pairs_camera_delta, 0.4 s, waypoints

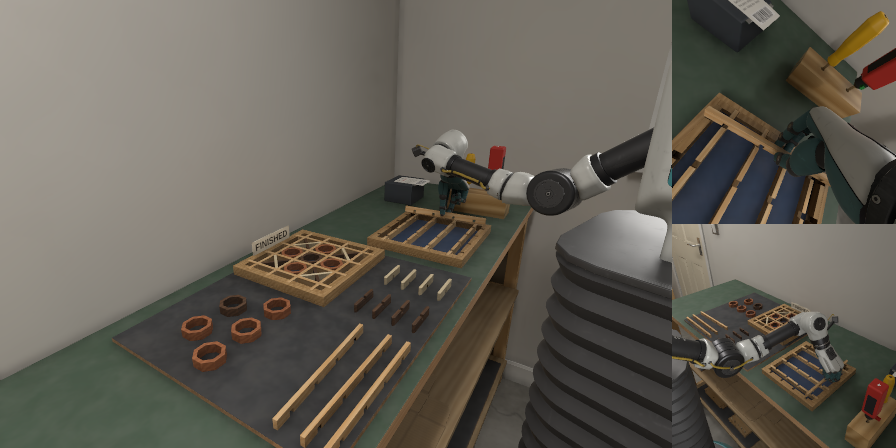R 330 -39 1213, -13 96 23, 55 -12 83, 4, tips 15 39 124, 22 57 126, 4 57 125, -10 40 66, -21 39 59. Base. Camera 469, -2 -93 -36

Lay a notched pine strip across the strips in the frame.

position x=+0 y=+6 z=+1 rotation rx=-0.4 ry=+0.6 rz=+0.8 grip=-4 thumb thumb_x=+0 thumb_y=+11 thumb_z=-4 index index_x=-1 index_y=-6 index_z=-2 middle middle_x=+0 middle_y=-5 middle_z=-2 ring ring_x=+0 ring_y=+0 ring_z=+0 little little_x=+0 little_y=+0 little_z=+0 | base forward=+0 left=+0 turn_left=+0.0
